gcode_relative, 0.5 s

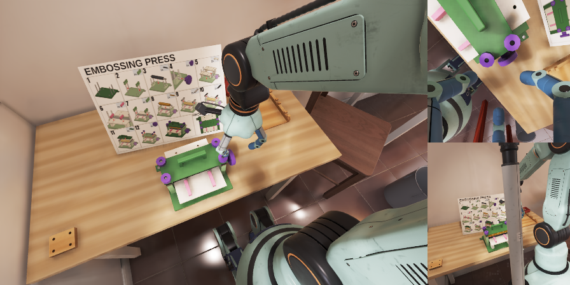R 261 32 186, 0 0 -100, 43 -90 0, 67, tips 0 -42 146, 36 21 146, -35 20 146. Base. Head -22 60. Camera 39 185 642, 46 -19 -87, -37 -93 0

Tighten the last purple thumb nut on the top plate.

G91 G1 X3.7 Y-94.1 Z32.6 A0.0 B0.0 C0.0 S68.0
